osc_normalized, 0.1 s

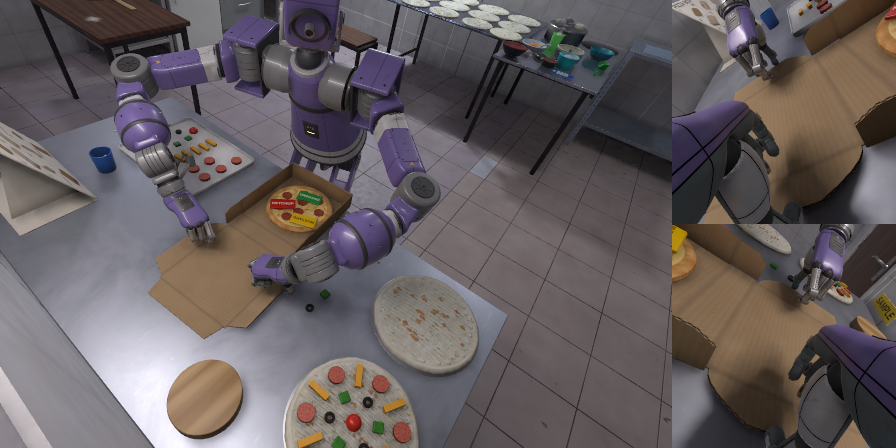R 493 -100 16, 3 7 -100, 36 93 7, 34, tips 16 12 110, 16 77 108, 6 43 74, -10 41 66. L 544 135 18, 1 -7 -100, 3 100 -7, 34, tips 16 -11 110, 16 -77 107, 6 -43 74, -10 -40 66. Base. Camera 959 380 759, -67 -18 -72, -38 92 12

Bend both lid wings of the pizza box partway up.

[0.004, 0.012, 0.010, -0.048, 0.018, -0.002, 0.62, 0.000, 0.000, 0.000, 0.000, 0.000, 0.000, 0.000, 0.000, 0.000, 0.000, 0.000, 0.000, -0.001, -0.012, 0.010, 0.048, -0.001, 0.000, 0.61, -0.001, -0.003, -0.006, 0.000, 0.000, 0.000, 0.000, 0.000, 0.000, 0.000, 0.000, 0.000, 0.000, 0.000, 0.000]
